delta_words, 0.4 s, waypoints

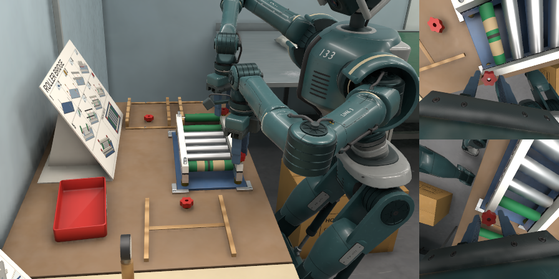R 58 558 1297, 0 100 0, -71 0 -70, 39. L 92 557 1009, 0 100 0, 42 0 91, 39. Base. Camera 647, 1 45 89, 100 -3 0

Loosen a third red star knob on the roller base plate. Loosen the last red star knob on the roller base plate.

R right 0 cw 16 close 11 L right 0 cw 16 close 11 B500500500
